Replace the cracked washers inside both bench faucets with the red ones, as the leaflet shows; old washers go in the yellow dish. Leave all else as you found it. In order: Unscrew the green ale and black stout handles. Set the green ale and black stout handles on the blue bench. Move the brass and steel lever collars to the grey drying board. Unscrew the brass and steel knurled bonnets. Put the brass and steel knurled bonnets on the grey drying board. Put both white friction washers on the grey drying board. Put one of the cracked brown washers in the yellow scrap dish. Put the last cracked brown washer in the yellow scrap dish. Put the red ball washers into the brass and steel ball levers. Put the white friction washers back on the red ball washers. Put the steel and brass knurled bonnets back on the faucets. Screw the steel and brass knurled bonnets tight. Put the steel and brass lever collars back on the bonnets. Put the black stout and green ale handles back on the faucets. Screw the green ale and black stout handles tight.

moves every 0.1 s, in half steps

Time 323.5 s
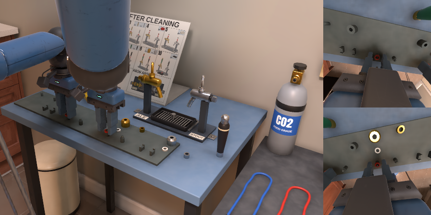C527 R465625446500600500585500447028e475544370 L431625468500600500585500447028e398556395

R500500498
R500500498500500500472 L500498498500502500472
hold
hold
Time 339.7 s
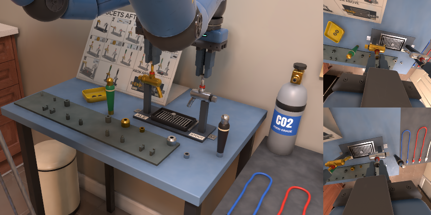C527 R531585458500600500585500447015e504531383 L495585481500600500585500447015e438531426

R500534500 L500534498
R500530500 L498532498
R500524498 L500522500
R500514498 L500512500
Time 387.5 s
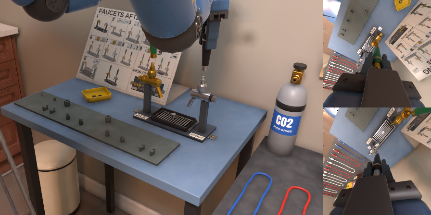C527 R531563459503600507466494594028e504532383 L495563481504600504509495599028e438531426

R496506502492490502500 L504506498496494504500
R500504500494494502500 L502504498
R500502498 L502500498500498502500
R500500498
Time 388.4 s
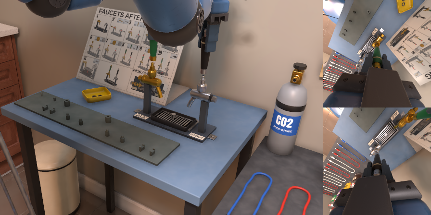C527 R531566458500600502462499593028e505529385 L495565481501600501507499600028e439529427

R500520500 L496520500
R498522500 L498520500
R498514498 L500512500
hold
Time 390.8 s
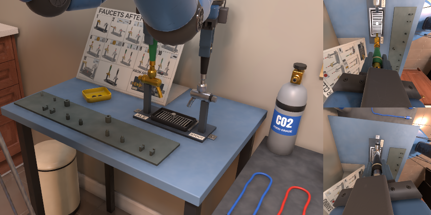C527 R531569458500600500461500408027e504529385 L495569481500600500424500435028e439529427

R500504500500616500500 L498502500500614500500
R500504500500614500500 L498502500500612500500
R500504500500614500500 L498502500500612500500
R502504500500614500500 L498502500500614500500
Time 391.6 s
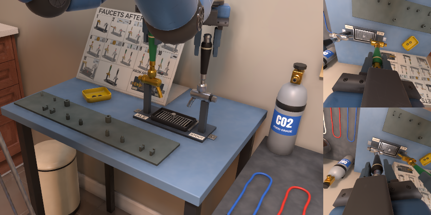C527 R531569459500600500401500510038e505529386 L495569481500600500416500554033e439529427

hold
hold
R500498498502492500500 L500498500500490500500
R500498498502450500500 L500498498500450500500
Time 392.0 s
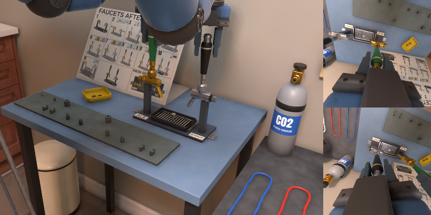C527 R531569459500600500400500502038e505529385 L495569481500600500411500546039e439529427

R498498498500406500500 L500498498500406500500
R498498500500388500500 L500498500500386500500
R500500500500384500500 L500498502500384500500
R500500500500384500500 L500500500500384500500
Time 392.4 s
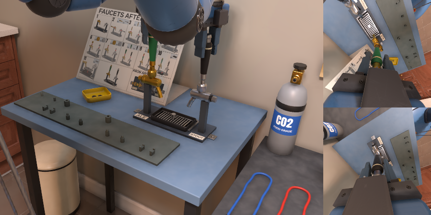C527 R531569459500600500432500426038e505529385 L495569481500600500407500464039e439529427

R500500498500384500500 L500500500500384500500
R500498498500384500500 L500498500500384500500
R500498498500384500500 L500498500500384500500
R500498500500384500500 L500500498500384500500
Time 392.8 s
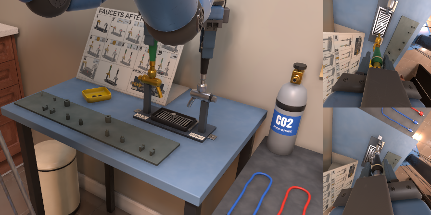C527 R531569458500600500514500401038e505529385 L495569481500600500469500405039e439529427

R498500500500382500500 L500500498500382500500
R498500500500384500500 L500498500500384500500
R500500498500384500500 L500498500500384500500
R500498498500384500500 L498500500500384500500
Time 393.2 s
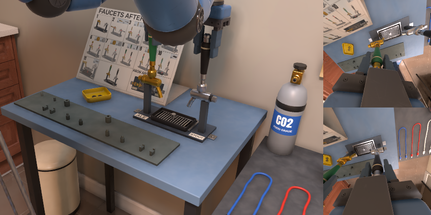C527 R531569458500600500586500449038e505529385 L495569481500600500555500417039e439529427

R500498500500384500500 L498500500500384500500
R500498500500384500500 L500498500500384500500
R500498500500382500500 L500498500500384500500
R500500500500384500500 L500500498500384500500
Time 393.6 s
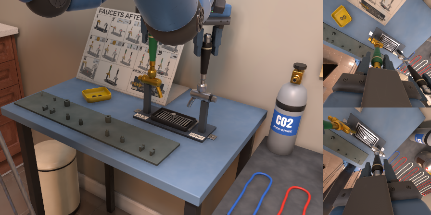C527 R531569458500600500593500535038e505529385 L495569481500600500600500490039e439529427

R500500500500384500500 L500500498500384500500
R500498498500384500500 L500500500500384500500
R500498498500384500500 L500498500500382500500
R500500500500384500500 L500498500500384500500
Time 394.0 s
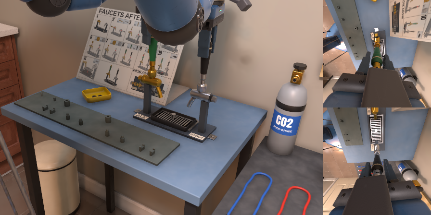C527 R531569458500600500532500595038e505529385 L495569481500600500570500572039e439529427

R498500500500382500500 L500498498500384500500
R498498500500382500500 L498500500500384500500
R500498500500384500500 L498500500500384500500
R500498500500384500500 L500500500500382500500
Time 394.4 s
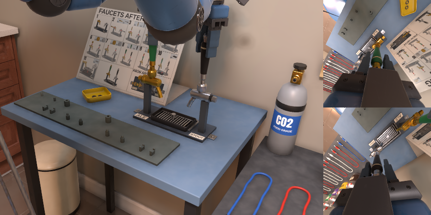C527 R531569459500600500446500584038e505529386 L495569481500600500488500599039e439529427

R500500498500392500462 L500498498502390500462
R500500498500434500500 L500498498502434500500
R500500498500476500500 L500500498500478500500
R500498500
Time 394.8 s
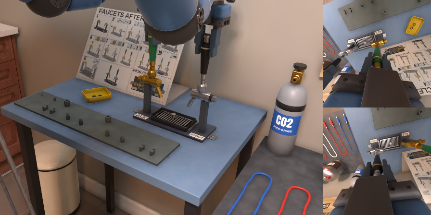C527 R531569458500600500416500555028e505529385 L495569481500600500449500586028e439529427

L500500500500500500500
hold
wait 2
R500498500502550500500 L500500500500550500500
R500498500502600500500 L500500500500600500500
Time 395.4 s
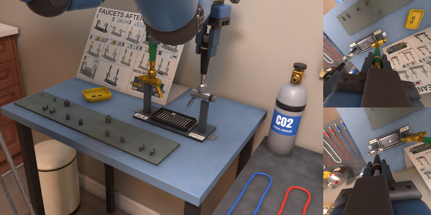C527 R531569458500600500434500575027e505529385 L495569481500600500474500597028e439529427

R500498500500614500500 L500500500500614500500
R500498500500616500500 L500500500500616500500
R500498500500616500500 L500500500500616500500
R500498500500616500500 L500500500500616500500
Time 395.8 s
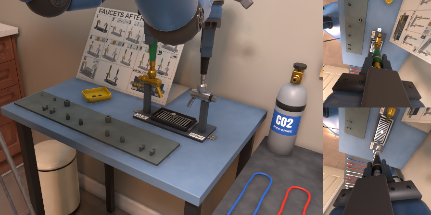C527 R531569458500600500516500599027e505529385 L495569481500600500558500581028e439529427

R500498500500616500500 L500500498500616500500
R500498500500616500500 L500500498500616500500
R500498500500618500500 L500500498500616500500
R500498500500618500500 L500500498500618500500
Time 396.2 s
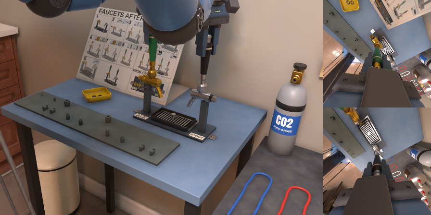C527 R531569458500600500587500549027e505529385 L495569481500600500600500506028e439529427

R500498500500616498500 L500500498498618500500
R500498500500616498500 L500500498498616500500
R500498500500618500500 L498500498500616500500
R500498500500616500500 L498500498500616500500
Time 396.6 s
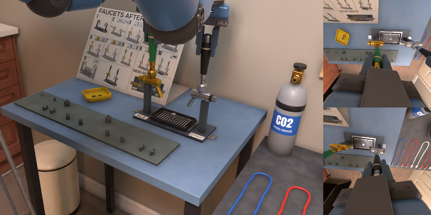C527 R531569458500600500593500463027e505529385 L495569481500600500567500426028e439529427

R500498500500616498500 L498500500500616500500
R500498500500616498500 L498500500500616500500
R500498500500616500500 L498500500500616500500
R500498500500618500500 L498500500500618500500
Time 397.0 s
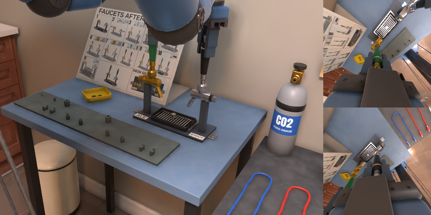C527 R531569458499600500530500405027e505529385 L495569481500600500485500401028e439529427

R500498500500616498500 L498500500500618500500
R500498500500616498500 L498500500500616500500
R500498498500616500500 L498500500500616500500
R500498500500618500500 L498500500500616500500
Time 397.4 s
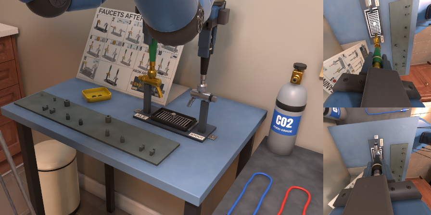C527 R531569458500600500444500417028e505529385 L495569481500600500413500450028e439529427

R500498500500616500500 L500500500500616500500
R500498500500616500500 L500500500500616500500
R500498500500616500500 L498500500500616500500
R498498500500608500511 L498500500500610500511
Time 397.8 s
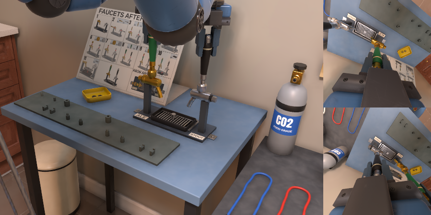C527 R531569458500600500400500490028e505529385 L495569481500600500406500535028e439529427

R498498500500568500500 L500500500500568500500
hold
hold
R500498500500500500500 L500498500500500500500
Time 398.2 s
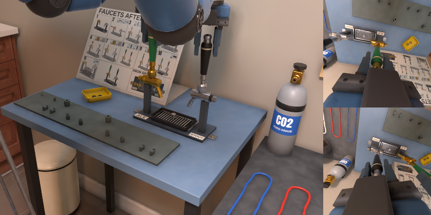C527 R531569459500600500400500510039e505529385 L495569481500600500415500553039e439529427

hold
R500500498500492500500 L500498498500492500500
R500500498500450500500 L500500498500450500500
R500500498500406500500 L500500500500406500500
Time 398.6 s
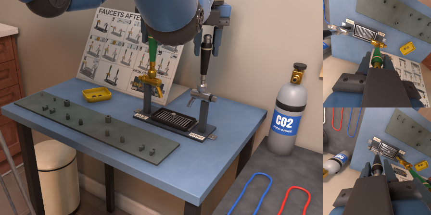C527 R531569458500600500401500484039e505529385 L495569481500600500404500529039e439529427

R500500500500388500500 L498500500500388500500
R498500500500384500500 L498498500500384500500
R498498500500384500500 L500498500500384500500
R500498500500384500500 L500498500500384500500
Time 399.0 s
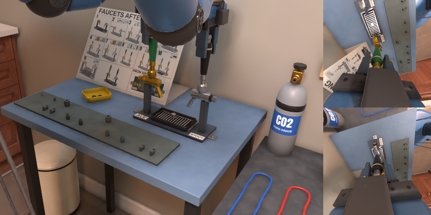C527 R531569458500600500450500414039e504529385 L495569481500600500417500445039e439529427

R500500500500384500500 L500500498500384500500
R500500498500382500500 L500500498500382500500
R500500498500382500500 L500500500500382500500
R500498500500384500500 L500498500500384500500
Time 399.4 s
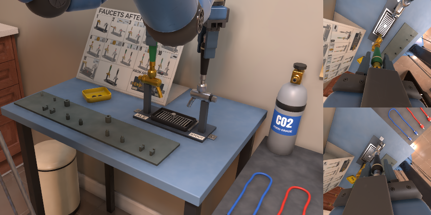C527 R531569458500600500536500407039e505529385 L495569481500600500492500400039e439529427

R500498500500384500500 L500498500500384500500
R500500500500384500500 L500500500500384500500
R500500500500384500500 L500500498500384500500
R498498500500384500500 L500498498500384500500
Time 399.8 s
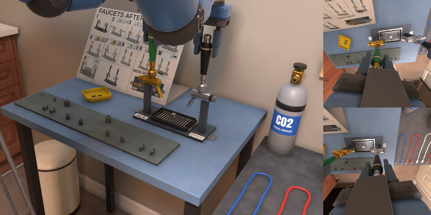C527 R531569459500600500595500469039e505529385 L495569481500600500572500431039e439529427

R498498498500384498500 L498500500500384500500
R500500498500382498500 L498500500500382500500
R500500500500382500500 L500498500500382500500
R500498500500384500500 L500498500500384500500
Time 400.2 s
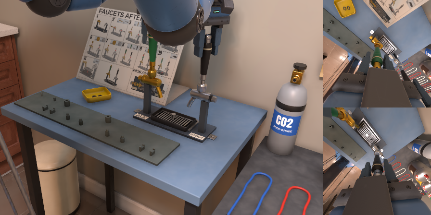C527 R531569458500600500583500555039e505529385 L495569481500600500599500513039e439529427

R500500500500384500500 L500500498500384500500
R500500500500384500500 L500500498500384500500
R500498500500384500500 L500500500500384500500
R500498498500384500500 L500498500500384500500
